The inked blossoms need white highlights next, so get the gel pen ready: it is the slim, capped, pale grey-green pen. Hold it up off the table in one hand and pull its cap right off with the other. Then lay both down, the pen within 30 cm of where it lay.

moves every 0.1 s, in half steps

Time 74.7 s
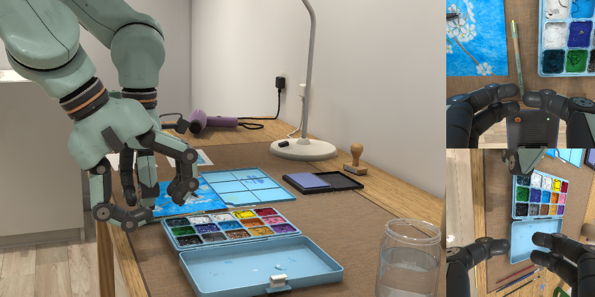C515 R477574428550585517581447526032t500472659i515526660m485526660e390446394 L462588470500600499534499406003t500513658i515488660m485488660e390468477

Rt500501500i500499500m500499500 Lt500496500i500505500m500505500
Rt500501499
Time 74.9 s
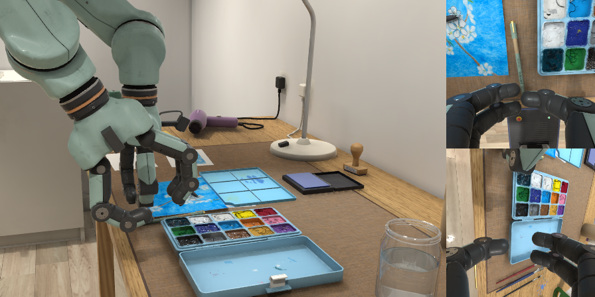C515 R477574428550585517581447526031t500472659i515526660m485526660e390446394 L462588470499600498533499406000t500511658i515491660m485491660e390468478

Rt500501500 Lt500502500i500498500m500497500
Rt500501500 L500502500500498500500t500507500i500493500m500492500
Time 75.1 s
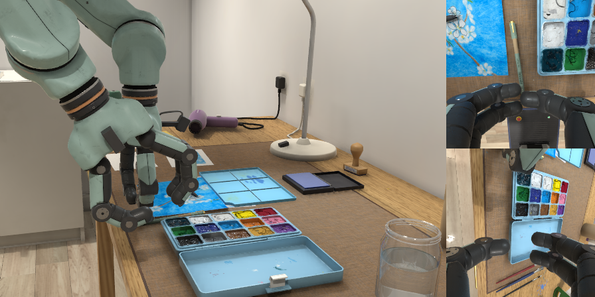C515 R477574428550585517581447526030t500473658i515525660m485525660e390446394 L462588470499600498534499406000t500512658i515491660m485491660e390468478

Rt500503499i500498499m500498499 L498506499501496498500t500510500i500489500m500489500
Rt500499500i500499500m500499500 L500512497501494498500t500510500i500489500m500490500
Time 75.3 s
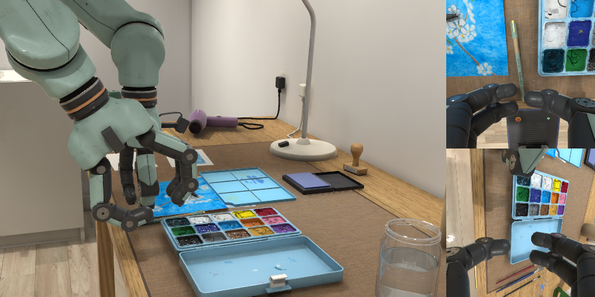C515 R477574428550585517581447526028t500474658i515524660m485525660e390446394 L462589470500600499535499406012t500518658i515484660m485484660e390468478

Rt500501500 L500516497501494498500
L501522498503494500500
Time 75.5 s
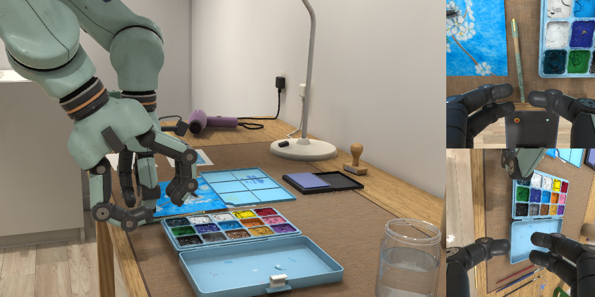C515 R477574428550585517581447526028t500473658i515524660m485524660e390446394 L462591470500600499537499407020t500522658i515479660m485480660e391469477

L501526498503494500500
L500528497500494500500
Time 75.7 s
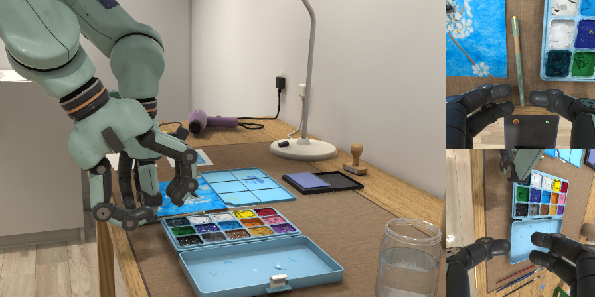C515 R477574428550585517581447526028t500474658i515524660m485524660e390446394 L463594470500600500539500408022t500523658i515479660m485479660e392470476

L498526499500496500500
L500520500
